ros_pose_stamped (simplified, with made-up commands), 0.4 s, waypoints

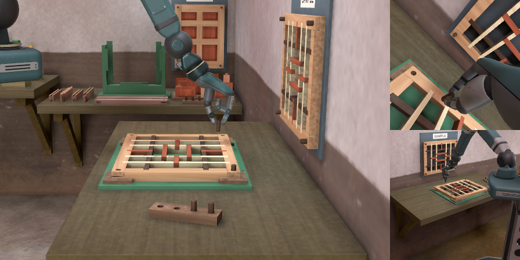R 501 -389 100, -2 -1 -100, 75 -66 -1, 1, tips 15 36 124, 16 58 126, 6 45 63. Base. Camera -569 -1422 413, 67 71 -22, 73 -69 1
pose: {position: {x: 0.5009, y: -0.3893, z: 0.0998}, orientation: {x: 0.911, y: 0.413, z: -0.010, w: 0.001}}
gripper: {position: 0.0006}
thumb: {thumb_x: 0.0151, thumb_y: 0.0356, thumb_z: 0.1238}
index: {index_x: 0.0160, index_y: 0.0577, index_z: 0.1256}
middle: {middle_x: 0.0065, middle_y: 0.0448, middle_z: 0.0629}
base: {forward: 0.0000, left: 0.0000, turn_left: 0.000}

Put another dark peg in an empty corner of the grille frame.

pose: {position: {x: 0.5702, y: -0.3415, z: 0.0843}, orientation: {x: 0.882, y: 0.471, z: -0.007, w: 0.002}}
gripper: {position: 0.0000}
thumb: {thumb_x: 0.0158, thumb_y: 0.0424, thumb_z: 0.1218}
index: {index_x: 0.0169, index_y: 0.0510, index_z: 0.1231}
middle: {middle_x: 0.0065, middle_y: 0.0448, middle_z: 0.0627}
